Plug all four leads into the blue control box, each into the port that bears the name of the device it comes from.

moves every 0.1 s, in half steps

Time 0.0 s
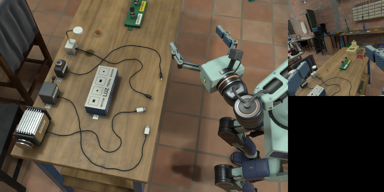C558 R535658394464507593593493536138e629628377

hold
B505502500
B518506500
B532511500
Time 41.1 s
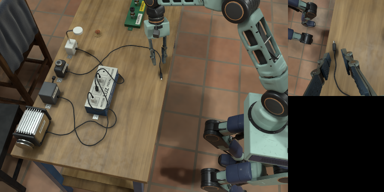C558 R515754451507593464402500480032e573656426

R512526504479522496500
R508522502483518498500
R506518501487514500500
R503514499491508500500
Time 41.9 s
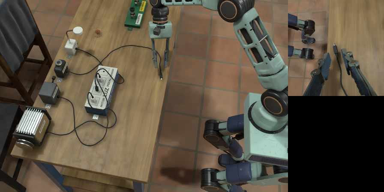C558 R517760451503586449400500496032e573663434

hold
R499512493496502500500
R501524485491502500500
R503534481488500501500
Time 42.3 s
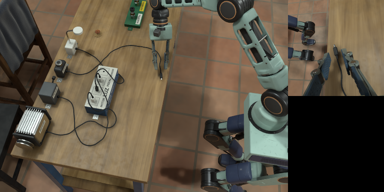C558 R517763450502584446400501496032e573664435

R501534480488500501500
R501530485491502500500
R502522492494500499468
R502514496497500501500
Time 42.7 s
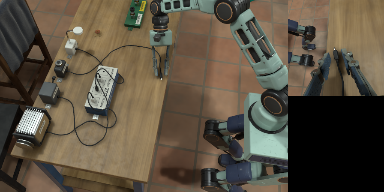C558 R517769446502580440400500496030e571669438

R498508499e505504507
R500502500
hold
hold
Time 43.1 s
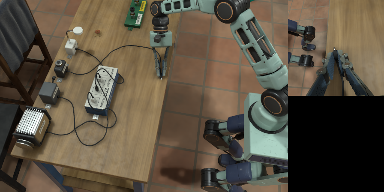C558 R517770446502580440400500497012e572669439

R496478498504500500500
R492458498511498501500
R485448495520494501500
R480452494524490501500
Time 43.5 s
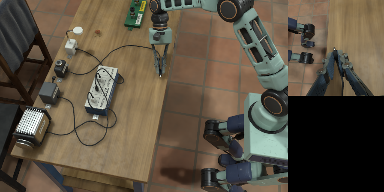C558 R516763446502584446400499495012e573662433

R476458494527482500500
R473462495528478503500
R467466494527476505500
R467466494527476505500
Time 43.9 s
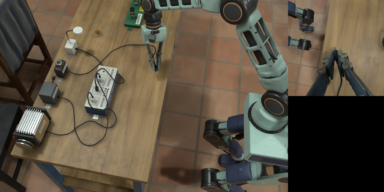C558 R510755444507594465402500480012e571655423

R463470493528476507500
R463472493527476509500
R462472492526474511500
R459474492526474511500
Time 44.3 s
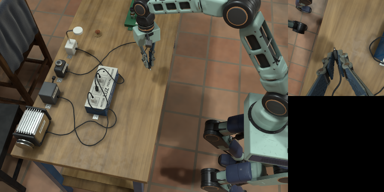C558 R502748443505599486408499462012e571649414

R457478492523476512500
R456480493523476512500
R456482493524476515500
R454484492523474516500
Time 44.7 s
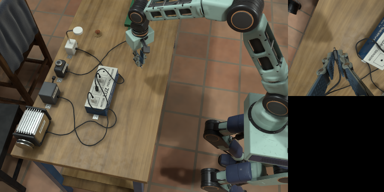C558 R492744441497600504416500445012e571646406

R455486495520474517500
R455488495520476517500
R455490495520476519500
R456492493520474519500
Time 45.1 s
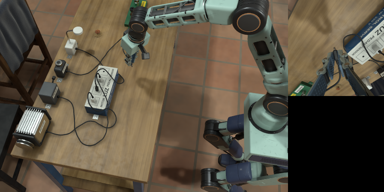C558 R482741440482597518428499430012e573643402

R457496496519474521500
R457496496518476523500
R460500495516476522500
R462504496515474523500
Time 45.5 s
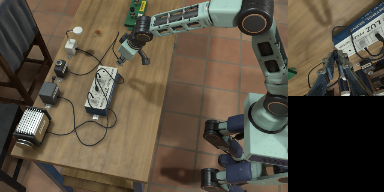C558 R473741439463589525443499418012e575641399

R462506499513474522500
R464508500512476524500
R465512498511476526500
R469514500511474526500
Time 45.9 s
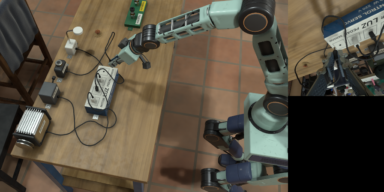C558 R466742439446580525457499410012e576641400

R474516502510476525500
R477520502508478524500
R479520501505484521500
R483520503504488518500
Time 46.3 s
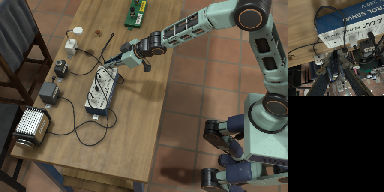C558 R460747439427566519474499403012e575644406

R487520500503492515500
R490516502502496510500
R495510502
hold
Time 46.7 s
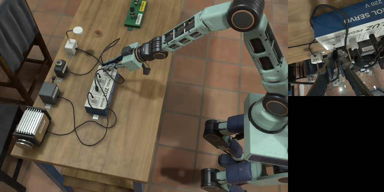C558 R458750439422560517478499402012e571646408

hold
hold
hold
R498504499502500501500
R498508499
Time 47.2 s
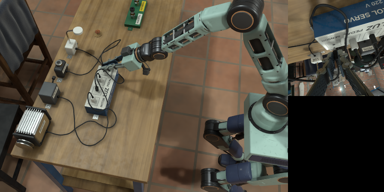C558 R458750439421559517478499402012e571646407

R498512499
R500512500
R500510500
R500510500
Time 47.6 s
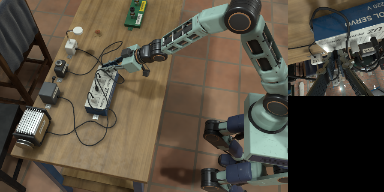C558 R457752439421559517478499402012e569647407

R501514498
R503516499
R503520499
R503524499
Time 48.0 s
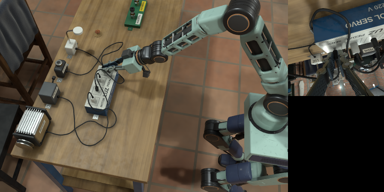C558 R458753439420558517478499402012e568648407

R503526499
R503530499
R503534499e486510502
R503538499e486512502
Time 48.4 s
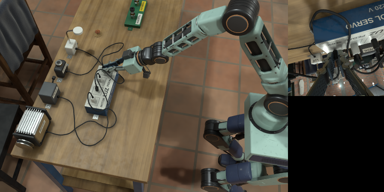C558 R458754439419556518478499402012e567648406

R503542499e485514503
R504542497e487514504
R505544498e486514506
R505548498e484516505
